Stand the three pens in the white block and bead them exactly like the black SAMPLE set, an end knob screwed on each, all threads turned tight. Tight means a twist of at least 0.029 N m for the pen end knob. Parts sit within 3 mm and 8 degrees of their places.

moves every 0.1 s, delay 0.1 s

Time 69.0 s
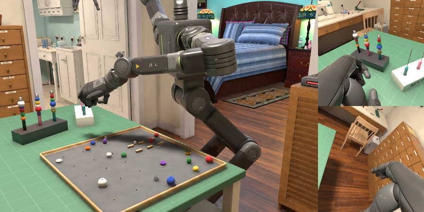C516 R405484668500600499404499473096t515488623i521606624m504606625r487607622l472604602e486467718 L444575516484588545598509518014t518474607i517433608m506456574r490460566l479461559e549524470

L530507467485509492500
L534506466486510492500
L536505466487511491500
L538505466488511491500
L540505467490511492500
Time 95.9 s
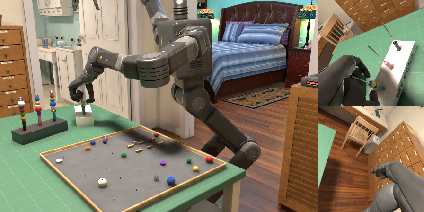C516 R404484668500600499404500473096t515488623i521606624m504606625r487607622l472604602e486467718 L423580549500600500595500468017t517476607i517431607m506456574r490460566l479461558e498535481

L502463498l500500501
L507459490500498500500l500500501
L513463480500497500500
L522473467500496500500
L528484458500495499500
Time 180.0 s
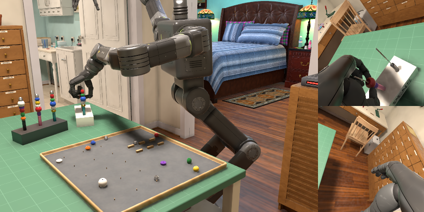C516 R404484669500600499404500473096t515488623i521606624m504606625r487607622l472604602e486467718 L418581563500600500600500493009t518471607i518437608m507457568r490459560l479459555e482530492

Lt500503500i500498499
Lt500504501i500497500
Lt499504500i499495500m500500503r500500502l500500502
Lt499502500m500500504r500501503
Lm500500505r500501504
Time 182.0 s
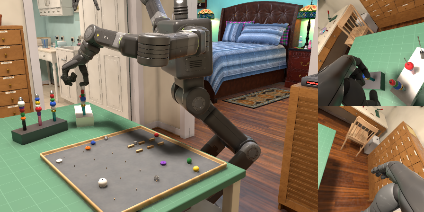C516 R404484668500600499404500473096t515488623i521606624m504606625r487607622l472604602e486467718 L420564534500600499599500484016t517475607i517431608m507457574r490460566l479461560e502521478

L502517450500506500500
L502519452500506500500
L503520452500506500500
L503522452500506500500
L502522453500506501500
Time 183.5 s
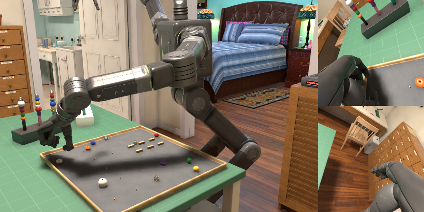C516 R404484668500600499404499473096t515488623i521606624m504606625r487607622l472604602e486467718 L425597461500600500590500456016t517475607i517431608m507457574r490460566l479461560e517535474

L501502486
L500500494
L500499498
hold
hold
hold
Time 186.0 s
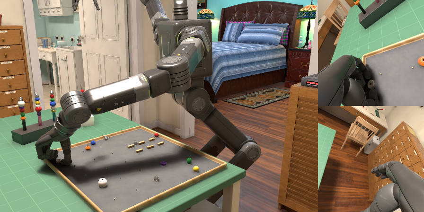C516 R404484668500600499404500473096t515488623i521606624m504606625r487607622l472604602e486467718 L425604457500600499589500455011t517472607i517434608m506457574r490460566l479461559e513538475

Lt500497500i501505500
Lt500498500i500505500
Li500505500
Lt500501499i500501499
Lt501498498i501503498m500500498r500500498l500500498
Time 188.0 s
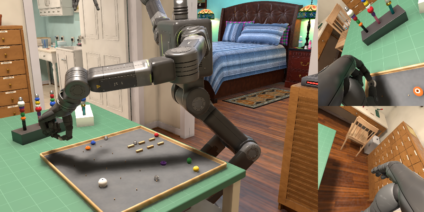C516 R404484668500600499404500473096t515488623i521606624m504606625r487607622l472604602e486467718 L424587474500600499589500455004t518467607i518441608m506456563r490458557l478459551e521530472

L498475549e499489499
L498476550e495489500
L498476551e492491501
L498478551e490493502
L498480551501501500500
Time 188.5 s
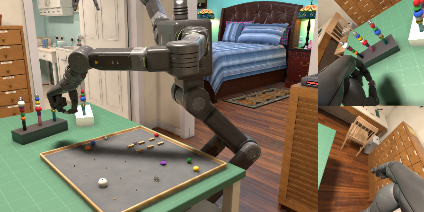C516 R404484668500600499404500473096t515488623i521606624m504606625r487607622l472604602e486467718 L422574500500600499589500455004t518467607i518441609m506455562r490458556l478459551e518525472

L498481551
L498482552
L498484552
L498486552e472492512
L498488553e470491514
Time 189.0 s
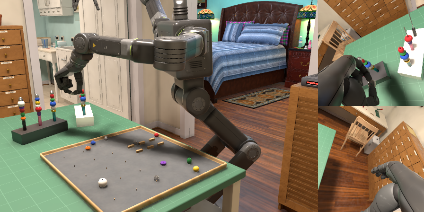C516 R404484668500600499404500473096t515488623i521606624m504606625r487607622l472604602e486467718 L420565528500600500589500454004t518467607i518441609m506455562r490458556l478459551e506522476

L498490554
L498494553
L498496551
L499501544
L500504534
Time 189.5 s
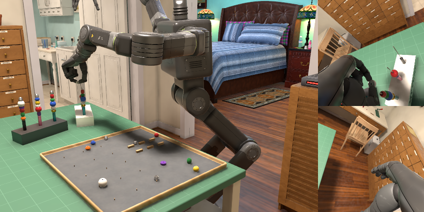C516 R404484669500600499404500473096t515488623i521606624m504606625r487607622l472604602e486467718 L418561555500600500589500454004t518467607i518441609m506455562r490458556l478459551e489520485

L500504521
L501502510e493497507
L501500502
hold
hold
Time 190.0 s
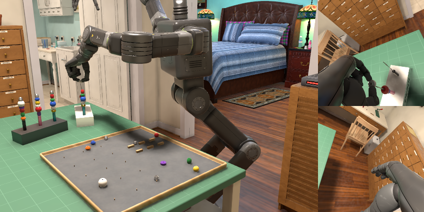C516 R404484669500600499404499473096t515488623i521606624m504606625r487607622l472604602e486467718 L417563564500600500589500454004t518467607i518441609m506455562r490458556l478459551e485519488

Lt499496498i501506496r500499499
hold
hold
hold
L501499498
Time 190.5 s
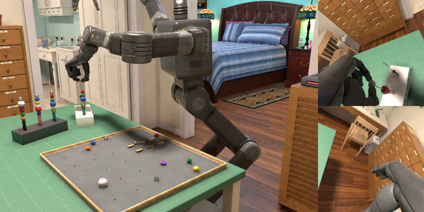C516 R404484669500600499404500473096t515488623i521606624m504606625r487607622l472604602e486467718 L417563564500600500589500454004t517467607i518441608m506455562r490457556l478459551e485519488

hold
hold
hold
L501501499
L501503499
L501504499
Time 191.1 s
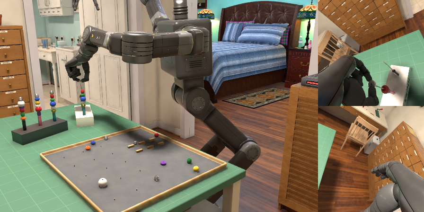C516 R404484669500600499404500473096t515488623i521606624m504606625r487607622l472604602e486467718 L417564563500600500589500454004t517467607i518441608m506455562r490457556l478459551e486520488

L501504499
L501504500
L501504500
L501504500
L501504499
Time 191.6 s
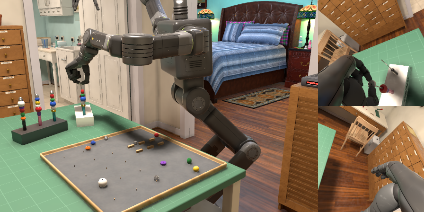C516 R404484669500600499404500473096t515488623i521606624m504606625r487607622l472604602e486467718 L417566563500600500589500454004t517467607i518441608m506455562r490457556l478459551e486521488

L501503499
hold
L501500499
hold
hold
L501505499
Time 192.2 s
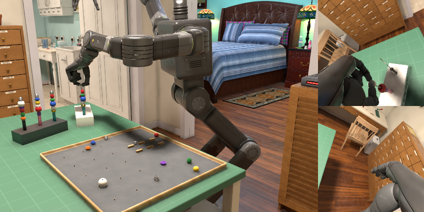C516 R404484669500600499404500473096t515488623i521606624m504606625r487607622l472604602e486467718 L417568563500600500589500454004t517467607i518441608m506455562r490457556l478459551e486522488

L501512499
L501517499
L501518500
L500514500
L500508500
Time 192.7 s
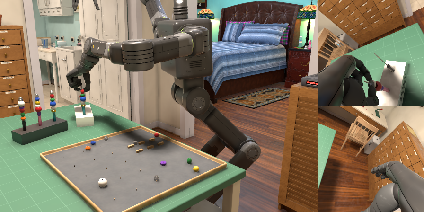C516 R404484669500600499404500473096t515488623i521606624m504606625r487607622l472604602e486467718 L418575563500600500589500454004t517467607i518441608m506455562r490457556l478459551e486525488

hold
L501501499
hold
hold
Lt501497499i501504498
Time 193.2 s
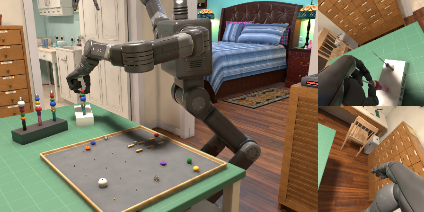C516 R404484669500600499404500473096t515488623i521606624m504606625r487607622l472604602e486467718 L417576563500600500589500454004t517467607i518441608m506455562r490457556l478459551e486527488

Lt500499499i500502499
Lt500501500i500499500
Lt500502500
Lt500503500i500498500
Lt500503501i500497500
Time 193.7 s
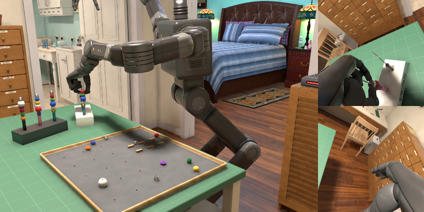C516 R404484669500600499404500473096t515488623i521606624m504606625r487607622l472604602e486467718 L417576563500600500589500454007t517469606i518440608m506455562r490457556l478459551e486527488

Lt499505501i499494500m500501502r500501501l500501501
Lt500503500m500501506r500501502l501502503
Lt500501499r500502506l500502505
Lm500500506r500501504
Lm500500506
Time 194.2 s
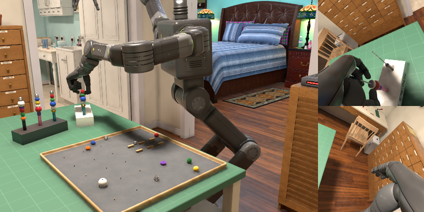C516 R404484669500600499404500473096t515488623i521606624m504606625r487607622l472604602e486467718 L417576563500600500589500454013t517473606i517434608m506456568r490459561l478461555e486527488

Lr500502503l501500502
L501497500m500500503r500502503
L501491500m500500502r500501503l501500502
L501483499r500500502l500500502
L501471499
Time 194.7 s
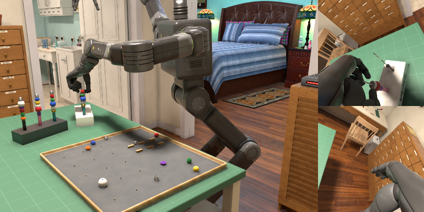C516 R404484669500600499404500473096t515488623i521606624m504606625r487607622l472604602e486467718 L417573563500600500589500454013t517473606i517433608m506456574r490461564l479461558e486525488

L503465497500499500500r500499501e501480498
L515471483500498500500r500499501l500500501
L529484467500496500500
L536494458500495500500
L537500457500494500500
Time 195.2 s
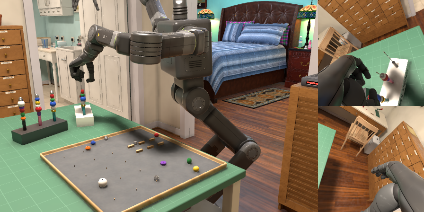C516 R404484669500600499404500473096t515488623i521606624m504606625r487607622l472604602e486467718 L427562552499600500591500459013t517473606i517433608m506456574r490460566l478461560e498520480

L537503458500494499500
L535504460500494499500
L535505459500494499500
L536506459500493500500
L536506459500493500500
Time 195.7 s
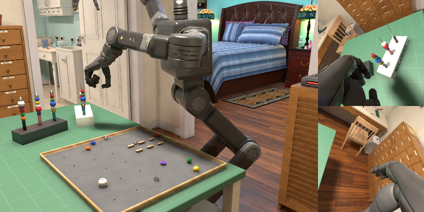C516 R404484668500600499404500473096t515488623i521606624m504606625r487607622l472604602e486467718 L447564531499600500595500470013t517473606i517433608m506456574r490460566l478461560e528521470

L536507458500493499500
L535508458500492499500
L534507460500492500500
L535508459500492499500
L535509459500492499500e558497516
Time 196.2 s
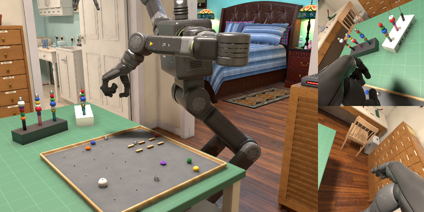C516 R405484668500600499404499473096t515488623i521606624m504606625r487607622l472604602e486467718 L466568510500600500599500484013t517473606i517433608m506456574r490460566l478461560e562519473

L534510460500492500500e555499520
L534510459500491500500
L534510459499492499500
L534511460500492499500
L534511460500492500500
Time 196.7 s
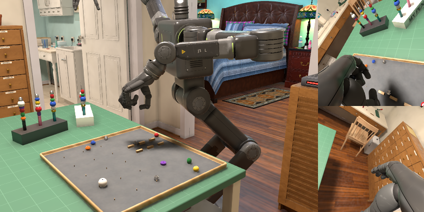C516 R405484668500600499404499473096t515488623i521606624m504606625r487607622l472604602e486467718 L486574489500600500600500499013t517473606i517433608m506456574r490460566l478461560e587517486

L534512460500492500500e529499524
L534512459500492499500e525502522
L532512460500492499500e519502518
L532514460499493499500e517502516
L533515461499493500500e513504514
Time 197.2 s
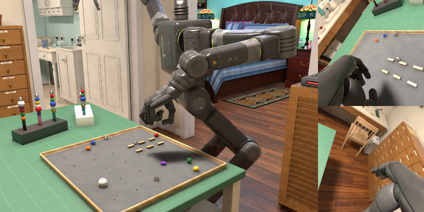C516 R405484668500600499404499473096t515488623i521606624m504606625r487607622l472604602e486467718 L505581468500600500599500513013t517473606i517433608m506456574r490460566l478461560e599517497

L533516461500493500500e511507512
L533517462500494500500e508509509
L532519462500494499500e504512505
L530521464500495499500
L523522471499496500500
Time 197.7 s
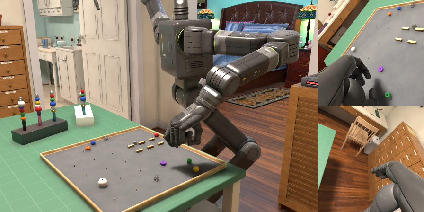C516 R405484668500600499404499473096t515488623i521606624m504606625r487607622l472604602e486467718 L523591449500600500597500524013t517473606i517433608m506456574r490460566l478461560e602523501

L516520480499497500500
L509514489
L504506494500499499500
L501501498
hold
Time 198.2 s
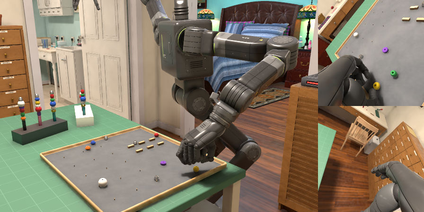C516 R405484668500600499404499473096t515488623i521606624m504606625r487607622l472604602e486467718 L528597442500600500596500527013t517473606i517433608m506456574r490460566l478461560e601526500

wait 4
L498500501
L497500501
L497499501
hold
hold
